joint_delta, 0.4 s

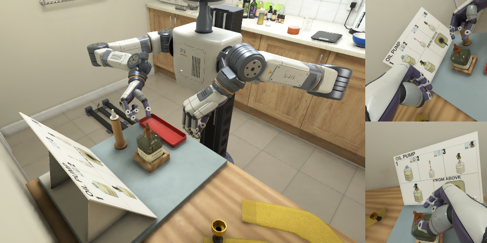R joints 87 24 -81 118 -142 62 -50, 513 125 205, 9 81 -58, 99 -12 -1, 17, tips 16 23 124, 16 67 125, 6 43 73, -10 40 65, -21 39 59. L joints -34 104 58 106 111 -71 -4, 484 349 265, 1 -1 -100, -83 56 -1, 0, tips 15 -39 124, 21 -55 126, 4 -54 125, -12 -52 122, -28 -53 110. Torso joints 577. Base. Camera 866 673 678, -56 -56 -61, -70 71 -1

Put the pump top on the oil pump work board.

R500500500500500500500502t499499501i499504501m500500501r500500501l500500501 L500500500500500500500499t500499500i500499501m500503498r500501500l500500500
